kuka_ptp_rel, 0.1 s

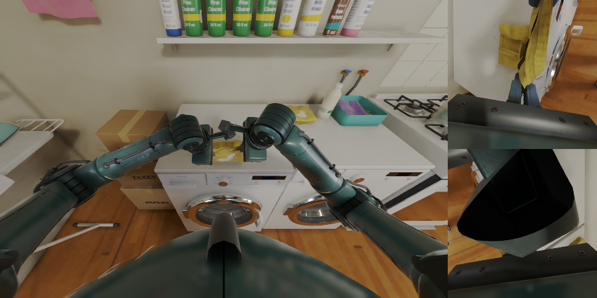R joints 44 18 -44 124 29 -111 -33, 455 -65 1020, 54 14 -83, 84 -1 54, 4. L joints 57 27 -63 117 38 -93 -20, 473 43 983, 52 -18 -83, -85 1 -53, 6. Torso joints 429. Base. Head 0 45. Camera 111 0 1359, 71 0 -71, 0 -100 0

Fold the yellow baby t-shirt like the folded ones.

R: PTP_REL {A1 0.36, A2 0.06, A3 -0.09, A4 -0.12, A5 0.49, A6 -0.12, A7 0.22}
R: GRIP(1.0)
L: PTP_REL {A1 -0.07, A2 0.04, A3 -0.05, A4 0.00, A5 -0.07, A6 0.09, A7 0.01}
L: GRIP(6.6)
